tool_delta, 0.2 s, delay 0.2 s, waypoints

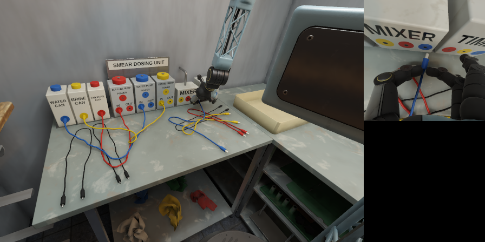R 140 485 935, -16 80 58, 89 -14 44, 6, tips 0 -16 160, 30 94 176, 0 13 159, -30 93 177. Camera 1332, 4 56 83, 100 -7 0

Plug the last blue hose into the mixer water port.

R500500500500500500494t500515490i500501500m500481490r500502500
